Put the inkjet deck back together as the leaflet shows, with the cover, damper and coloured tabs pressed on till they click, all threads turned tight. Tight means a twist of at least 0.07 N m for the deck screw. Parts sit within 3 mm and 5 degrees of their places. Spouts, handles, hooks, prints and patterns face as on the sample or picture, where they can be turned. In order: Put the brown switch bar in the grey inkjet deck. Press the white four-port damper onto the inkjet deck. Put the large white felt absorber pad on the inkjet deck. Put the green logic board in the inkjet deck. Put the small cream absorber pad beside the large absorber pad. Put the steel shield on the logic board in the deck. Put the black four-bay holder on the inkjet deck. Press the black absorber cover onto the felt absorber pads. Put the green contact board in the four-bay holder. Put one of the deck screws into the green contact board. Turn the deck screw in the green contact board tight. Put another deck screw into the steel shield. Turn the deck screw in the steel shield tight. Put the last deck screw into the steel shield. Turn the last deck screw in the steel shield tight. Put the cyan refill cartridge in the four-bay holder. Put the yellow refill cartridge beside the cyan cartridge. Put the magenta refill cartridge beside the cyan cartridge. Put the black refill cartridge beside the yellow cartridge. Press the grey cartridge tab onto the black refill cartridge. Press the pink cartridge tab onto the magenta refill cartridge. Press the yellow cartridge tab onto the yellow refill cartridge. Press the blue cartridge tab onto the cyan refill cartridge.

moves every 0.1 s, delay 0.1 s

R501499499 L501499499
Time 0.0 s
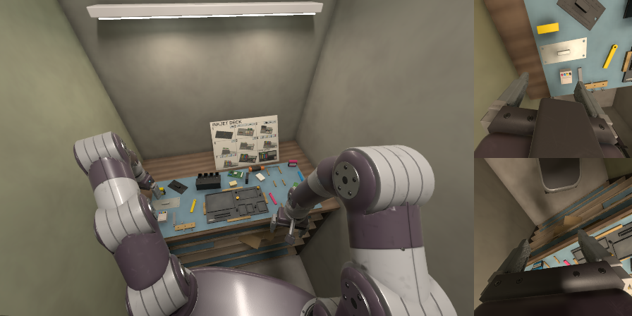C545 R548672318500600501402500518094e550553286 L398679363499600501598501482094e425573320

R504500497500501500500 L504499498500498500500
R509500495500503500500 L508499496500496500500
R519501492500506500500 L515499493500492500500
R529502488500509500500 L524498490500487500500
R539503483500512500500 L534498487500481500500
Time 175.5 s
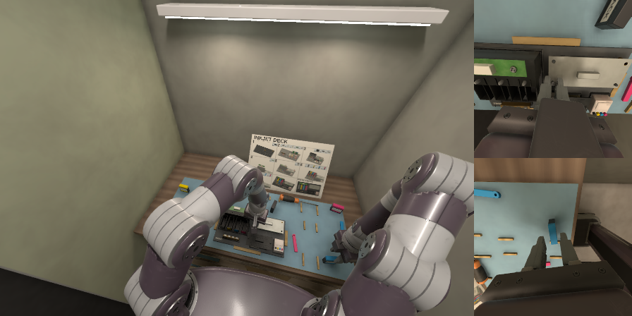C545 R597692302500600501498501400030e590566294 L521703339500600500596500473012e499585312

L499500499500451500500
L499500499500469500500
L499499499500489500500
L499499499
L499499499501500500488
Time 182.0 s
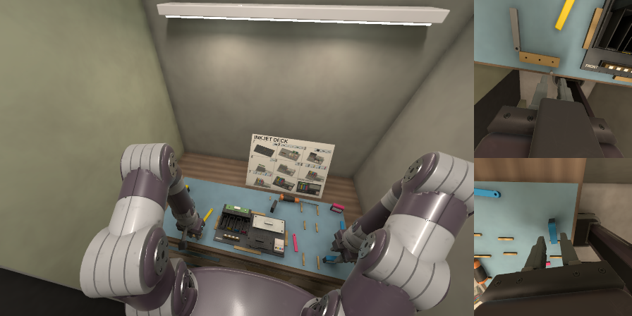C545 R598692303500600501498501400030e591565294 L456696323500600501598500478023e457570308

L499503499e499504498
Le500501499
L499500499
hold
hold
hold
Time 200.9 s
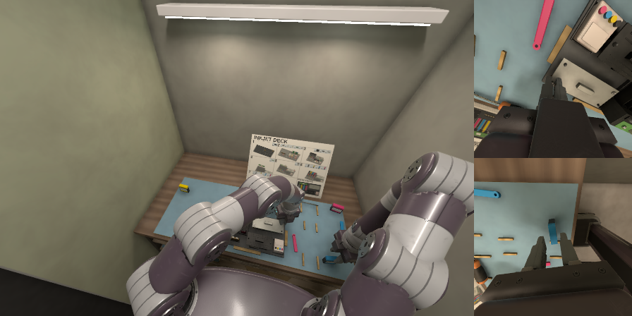C545 R597692302500600501498501400030e591566294 L555703342500600501400500499007e515599309

L499500499500554500500
L499500499500539500500
L499500499500517500500
hold
hold
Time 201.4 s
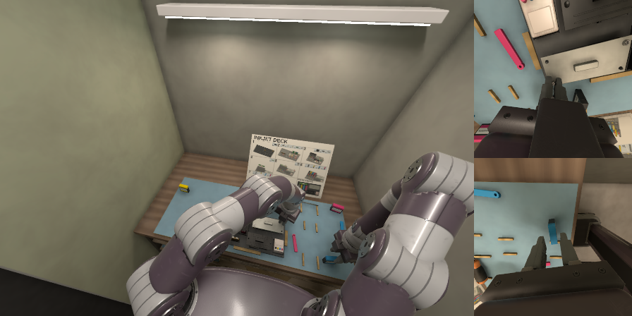C545 R597692302500600501498501400030e591566294 L555703342500600501421499561007e515599309

L499500499500499499510
L499500499500499499505
hold
hold
L499498500500493500500
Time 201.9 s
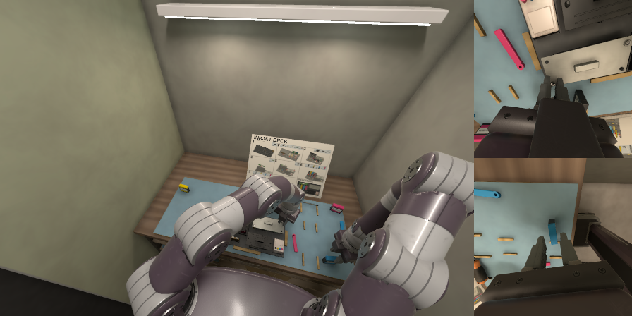C545 R597692302500600501498501400030e590566294 L555704342500600501421500561012e515599309

L499498500500472500500
L499498499500453500500
L499498499500446500500
L499498499500446500500
L498499499500445500500
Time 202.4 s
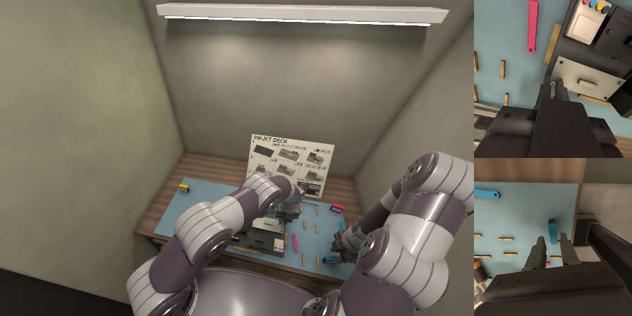C545 R597692302500600501498501400030e590566294 L555703342500600500400500497012e515599309

L499499499501445500500
L499499499501445500500
L499499499500444500500
L499499500500444500500
L499499500500445500500
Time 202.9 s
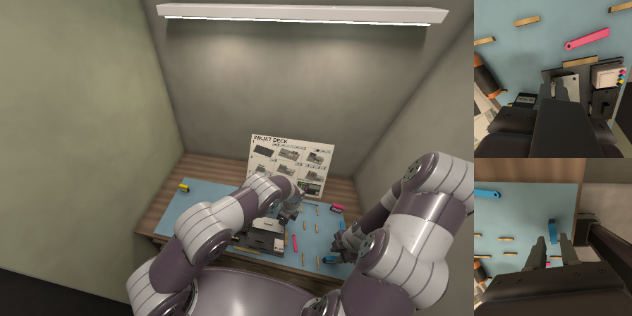C545 R597692302500600501498501400030e590566294 L555703342500600501452501412012e515598309

L499499499500445500500
L499499499500445500500
L499499499500445500500
L498500499500445500500
Re501500500 L498500499500445500500e498504499
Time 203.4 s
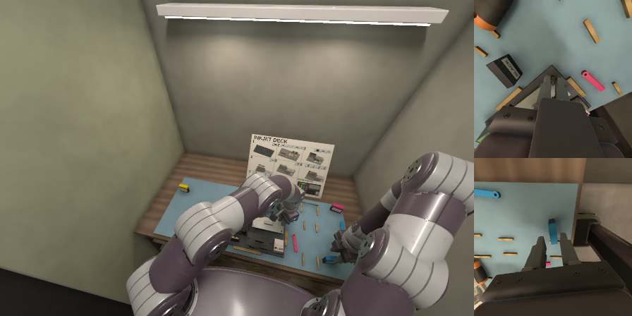C545 R597692302500600501498501400030e590566294 L555703342500600501551500414012e515598309

L499499499500445500500
L499498499501445500500
L499499499501445500500
L499499499500445500500
L499499499500444500500
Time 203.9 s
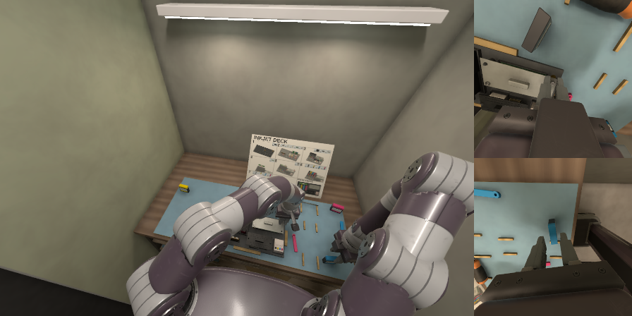C545 R597692302500600501498501400030e590566294 L555703342500600501600500500012e514599309

L499499500500445500500
L499499499501445500500
L499499499501445500500
L499499499500445500500
L499499500500444500500
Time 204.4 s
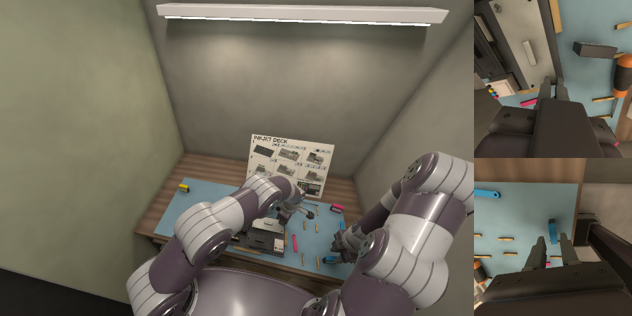C545 R597692302500600501498501400030e590566294 L555703342500600501551500586012e515599309

L499499500501444500500
L498499499501445500500
L499499498501452500500
L499499499500473500500
L499499499500491500500
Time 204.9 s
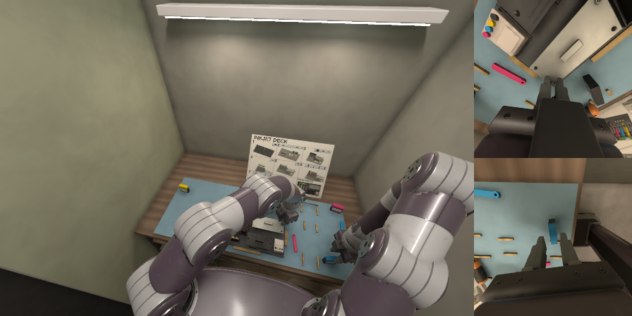C545 R597692302500600501498501400030e590566294 L555703342500600501461499592012e515599309

hold
L499499499500501499488
hold
L499499500501500500500
hold
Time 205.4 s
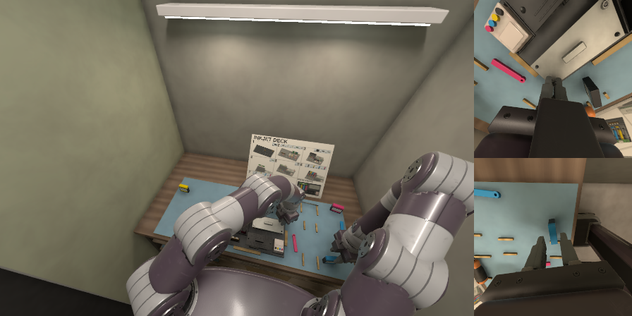C545 R597692302500600501498501400030e590566294 L555703342500600500458500591007e514599309

L499499500500507500500
L499500500500528500500
L499500500500546500500
L499500499500554500500
L499500499499556500500
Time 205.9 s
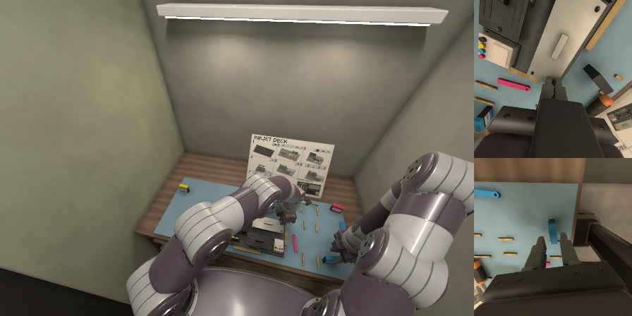C545 R597692302500600501498501400030e591566294 L555703342500600501504499600007e515599309

L499500499499556500500
L499500499500555499500
L499500499500555499500
L499500499499555500500
L499500499499555501500
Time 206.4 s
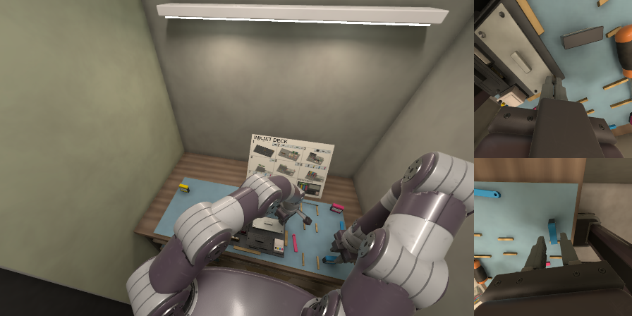C545 R597692302500600501498501400030e591566294 L555703342500600501588499547007e515598309

L499500499500555500500
L499500499500555500500
L499500499500555500500
L499500499499555500500
L499500499499556500500
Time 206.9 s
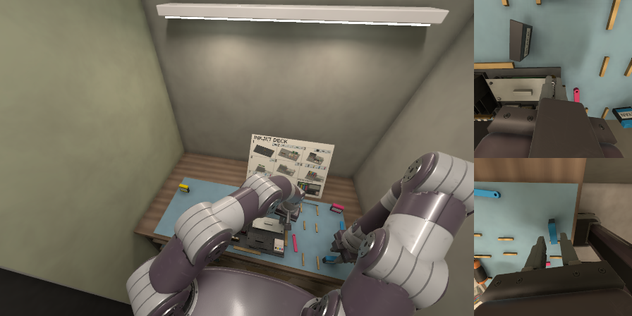C545 R597692302500600501498501400030e591566294 L555703342500600501586500449007e515599309

L499500499500555500500
Re500499500 L499500499500555500500e498504499
L499500500500555500500
L499500500500556500500
L499500500500556500500
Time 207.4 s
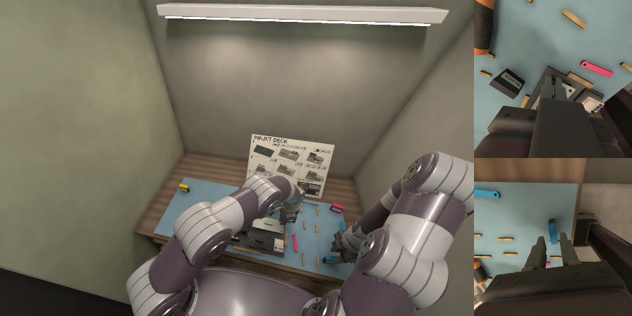C545 R597692302500600501498501400030e591566294 L555703342500600501499501400007e515599309

L499500500500555500500
L499500500500555500500
L499500500500555500500
L499500500500555500500
L499500500500555499500
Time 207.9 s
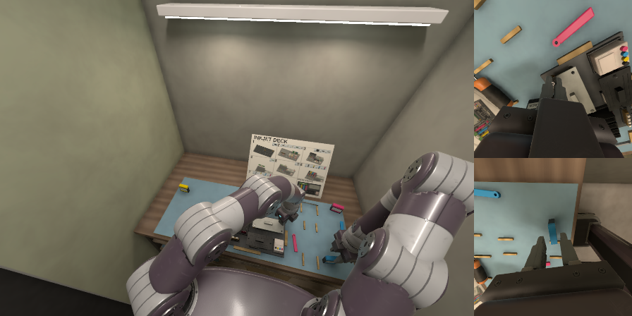C545 R597692302500600501498501400030e591566294 L555703342500600501414500450007e515599309

L499500500500555499500
L499500500500555500500
L499500500500555500500
L499500500500549500500
L499500500500528500500
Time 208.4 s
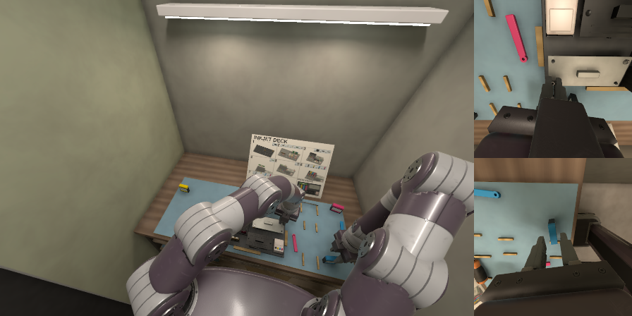C545 R597692302500600501498501400030e591566294 L555703342500600501412500547007e515599310

L499500500500509500500
hold
hold
L499500500500499500510
L499500500500499500505
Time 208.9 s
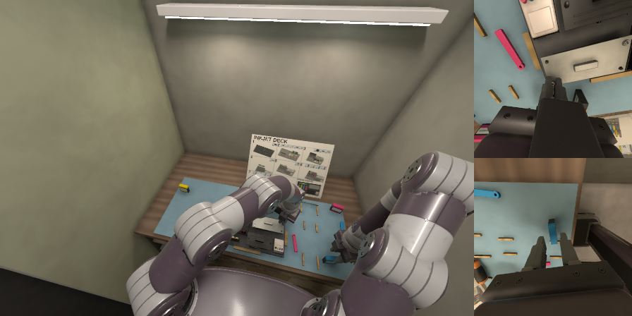C545 R597692302500600501498501400030e591566294 L555703342500600500421500561010e515599310

hold
hold
L498498499501493500500
L499498499501473500500
L499498499500454500500
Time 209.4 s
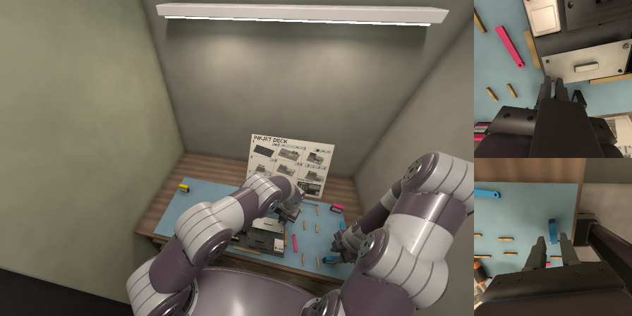C545 R597692302500600501498501400030e590566294 L554703342500600501415499553012e515599309

L499499499500446499500
L499499499501445500500
L499499499501445500500
L499499499500445500500
L499499499500445500500
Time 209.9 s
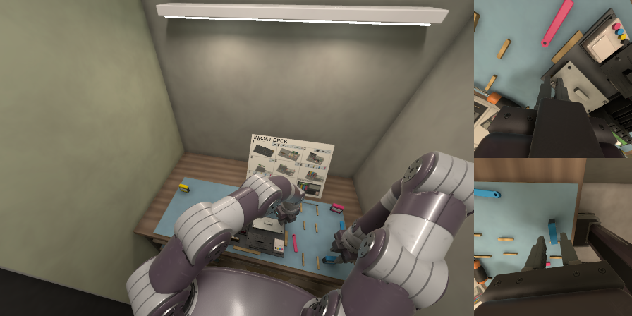C545 R597692302500600501498501400030e590566294 L555703342500600501410501457012e515599309

L499499500500444500500
L499499499500444500500
L499499499500444500500
L499499499501445500500
L498500499501445500500
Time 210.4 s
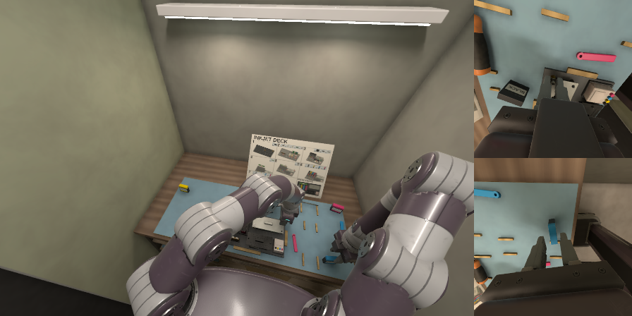C545 R597692302500600501498501400030e590566294 L555703342500600501491501400012e515599309

L498499499500445500500
L499499499500445500500
L499499500500445500500
Re501500500 L499499499500445500500e498504499
L499499499500444500500
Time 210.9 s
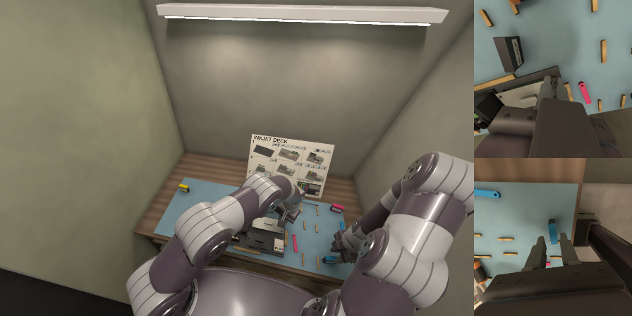C545 R597692302500600501498501400030e590566294 L554703342500600501581500441012e515599309

L499499499501445500500
L499499499501445500500
L499499499500445500500
L499499500500445500500
L499499500501444500500
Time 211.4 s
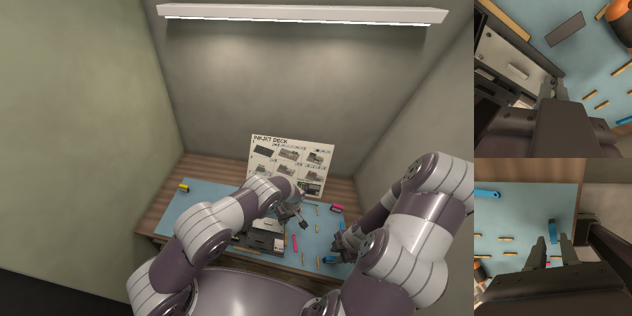C545 R597692302500600501498501400030e590566294 L555703342500600500592500540012e514599309

L499499499501445500500
L499499499501445499500
L499499499501445499500
L499499499500445500500
L499499499500445500500
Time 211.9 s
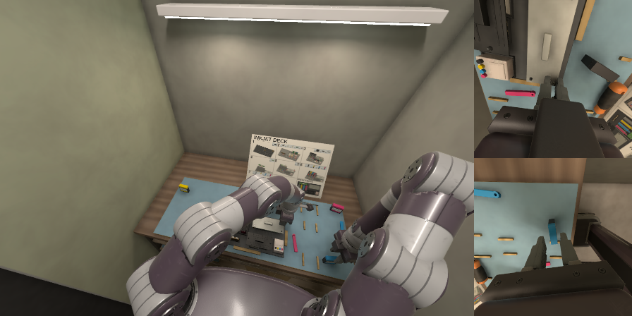C545 R597692302500600501498501400030e590566294 L555703342500600501512499599012e514599309

L499499500500452500500
L499499499500472500500
hold
hold
L498499499501501500488
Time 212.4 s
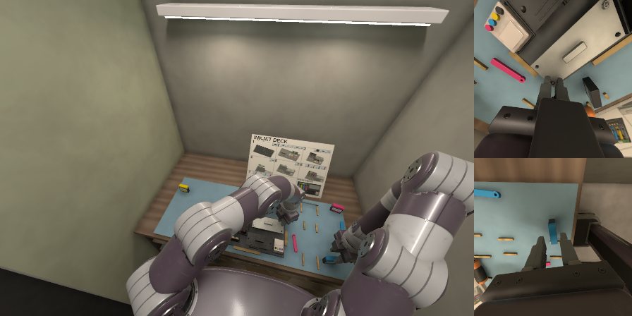C545 R597692302500600501498501400030e590566294 L555703342500600500458500591012e515599309

hold
L499499499500500500500
hold
L499499499500507500500
L499499499500528500500
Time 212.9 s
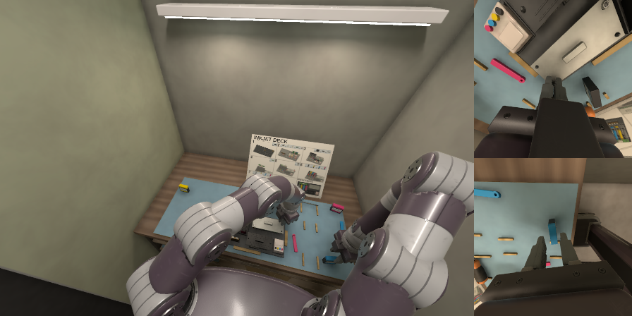C545 R597692302500600501498501400030e590566294 L555703342500600501459499591007e515599309

L499500499500546500500
L499500499500554500500
L499500499499555500500
L499500499499556500500
L499500499499555500500
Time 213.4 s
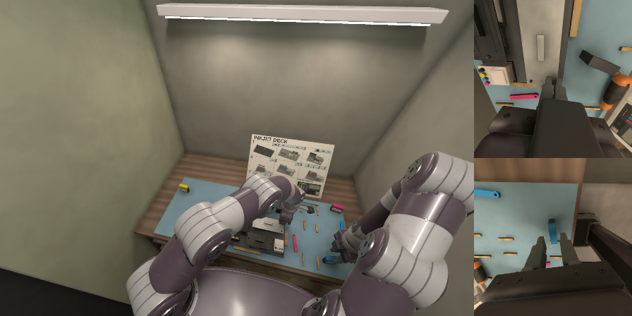C545 R597692302500600501498501400030e591566294 L555703342500600501544499590007e515599309

L499500499500555500500
L499500499500555500500
L499500499499556500500
L499500499499555500500
L499500499500555500500
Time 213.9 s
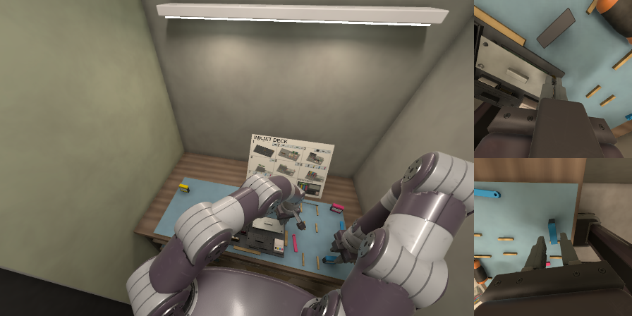C545 R597692302500600501498501400030e591566294 L555703342500600500600500508007e515599309

L499500499500556500500
L499500499500555500500
L499500499500555500500
L499500499500555500500
L499500499499556500500
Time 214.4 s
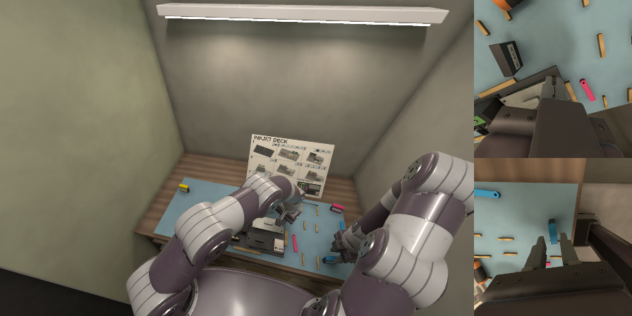C545 R597692302500600501498501400030e591566294 L555703342500600501558501418007e515599309

Re500499500 L499500499499556500500e498504499
L499500500500555500500
L499500500500555500500
L499500500500556500500
L499500500500556499500
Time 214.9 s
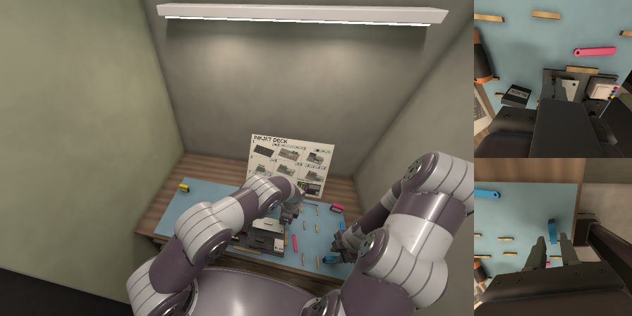C545 R597692302500600501498501400030e591566294 L555703342500600500459500409007e515600309

L499500500500555499500
L499500500500555500500
L499500500500556500500
L499500500500555500500
L499500500500555500500
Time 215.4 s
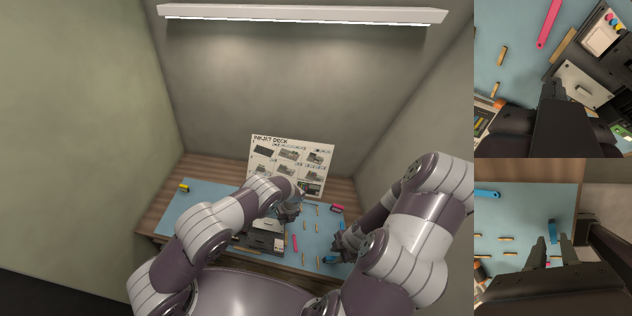C545 R597692302500600501498501400030e591566294 L555704342500600501401500489007e515599309

L499500500500556500500
L499500500499549499500
L499500500500528499500
L499500500500509500500
hold
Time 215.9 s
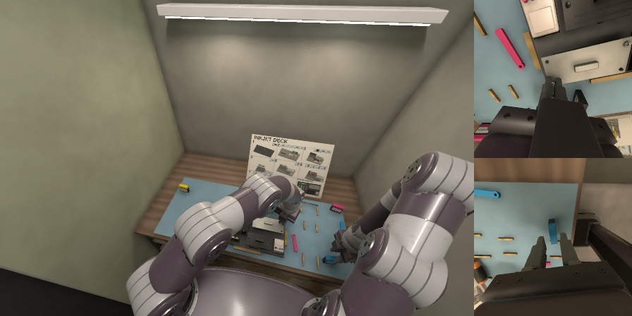C545 R597692302500600501498501400030e591566294 L555704342500600501421500561007e515599310

hold
L499499499500500500500
hold
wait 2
L499499500500500500510
L499499500500500500506
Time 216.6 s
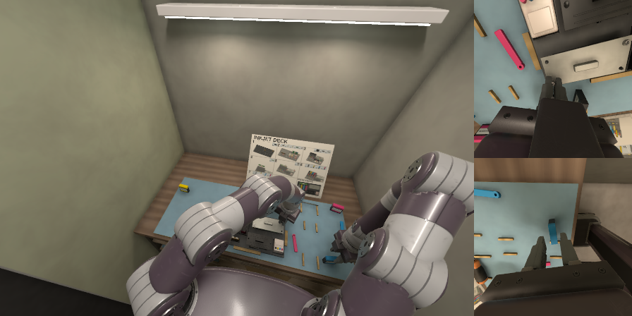C545 R597692302500600501498501400030e590566294 L555704342500600500421500561007e515599309

hold
hold
L499499499500496500500
L499499499501477500500
L499499499501457500500
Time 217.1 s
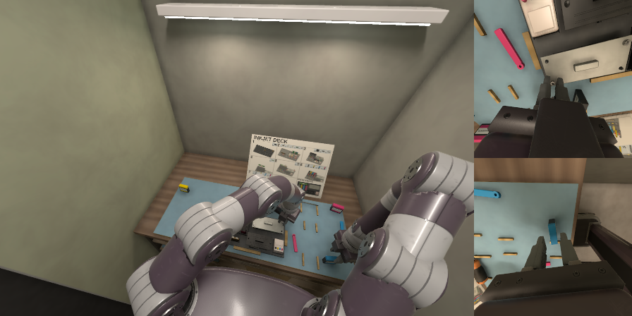C545 R597692302500600501498501400030e590566294 L555704342500600500420500560013e515599309

L499498499501448499500
L498499499500447499500
L498499499500447500500
L499499499500447500500
L499499499500448500500
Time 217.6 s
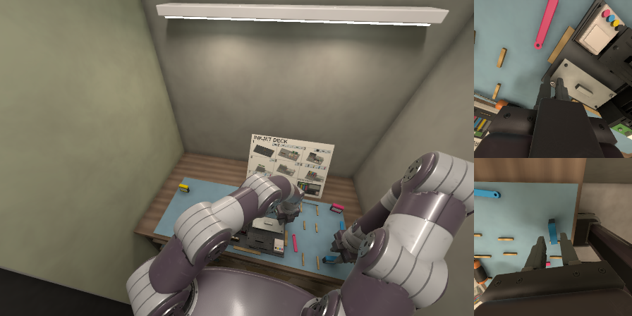C545 R597692302500600501498501400030e590566294 L554703342500600501404500473013e515599309

L499499500500447500500
L499499500500446500500
L499499499500447500500
L499499499500447500500
L499499499501447500500
